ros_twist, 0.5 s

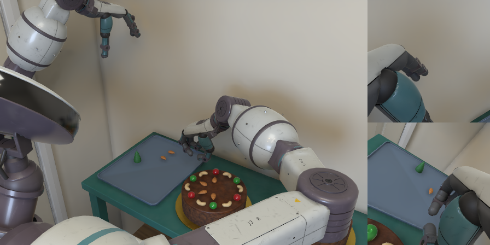R 781 47 941, 0 4 -100, 13 99 4, 7, tips 24 39 133, 26 78 135, 9 54 92. L 790 345 1289, 22 -1 -98, -97 12 -22, 119, tips 22 14 152, 30 -130 154, 6 -130 154. Camera -131 -520 1726, 71 48 -52, 55 -84 -2

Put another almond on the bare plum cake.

right_twist: {linear: {x: 0.058, y: 0.109, z: -0.028}, angular: {x: 0.00, y: 0.00, z: -0.67}}
right_gripper: {position: 0.007}
right_thumb: {thumb_x: 0.000, thumb_y: 0.000, thumb_z: 0.000}
right_index: {index_x: 0.000, index_y: 0.000, index_z: 0.000}
right_middle: {middle_x: 0.000, middle_y: 0.000, middle_z: 0.000}
left_twist: {linear: {x: 0.000, y: 0.000, z: 0.000}, angular: {x: 0.00, y: 0.00, z: 0.00}}
left_gripper: {position: 0.119}
left_thumb: {thumb_x: 0.000, thumb_y: 0.000, thumb_z: 0.000}
left_index: {index_x: 0.000, index_y: 0.000, index_z: 0.000}
left_middle: {middle_x: 0.000, middle_y: 0.000, middle_z: 0.000}
